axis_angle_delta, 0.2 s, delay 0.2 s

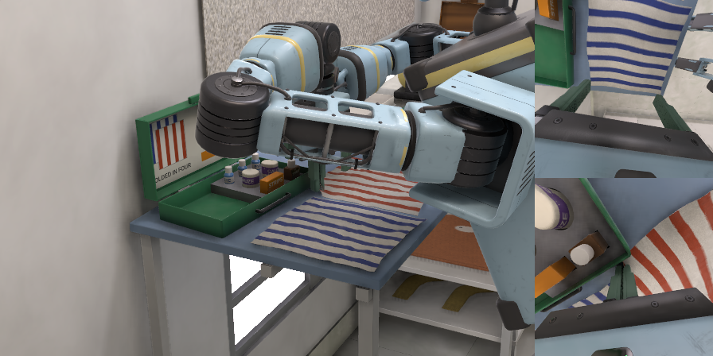R 487 -74 18, -1 -2 -100, -40 -91 2, 2. L 370 130 167, 0 -1 -100, -100 7 0, 110. Base. Camera -302 1310 668, 51 -78 -37, -84 -54 -4

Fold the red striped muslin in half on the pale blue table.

right position: 0.0 0.0 0.0; rotation: 0.34 -0.89 -0.30 0.1; gripper: 2.4
left position: 0.0 0.0 0.0
base: 0.0 0.0 0.0
